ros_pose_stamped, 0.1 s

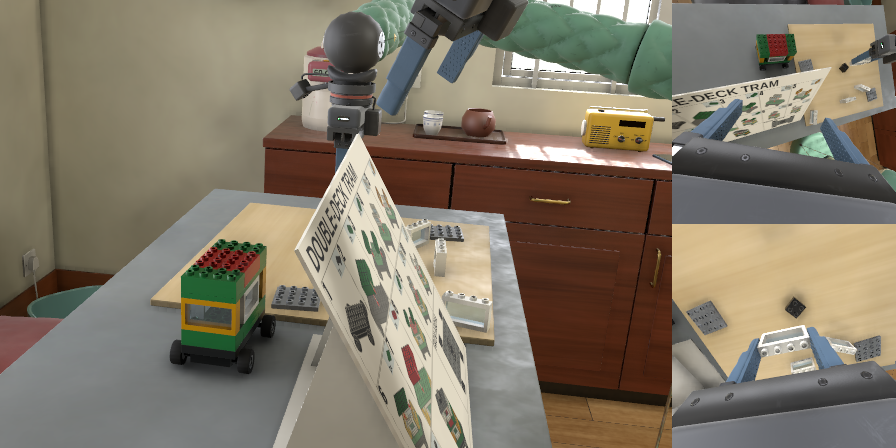R 775 -119 140, -1 0 -100, -36 -93 0, 63. L 789 306 348, 26 -43 -87, -67 -73 16, 110. Base. Camera 996 1032 440, -17 -94 -30, -99 16 5
right_pose: {position: {x: 0.7750, y: -0.1190, z: 0.1400}, orientation: {x: 0.983, y: -0.182, z: -0.004, w: 0.001}}
right_gripper: {position: 0.0628}
left_pose: {position: {x: 0.7892, y: 0.3057, z: 0.3485}, orientation: {x: 0.908, y: -0.331, z: 0.200, w: 0.161}}
left_gripper: {position: 0.1100}
base: {forward: 0.0000, left: 0.0000, turn_left: 0.000}

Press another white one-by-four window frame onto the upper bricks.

right_pose: {position: {x: 0.8136, y: -0.0664, z: 0.1474}, orientation: {x: 0.984, y: -0.179, z: -0.001, w: -0.001}}
right_gripper: {position: 0.0496}
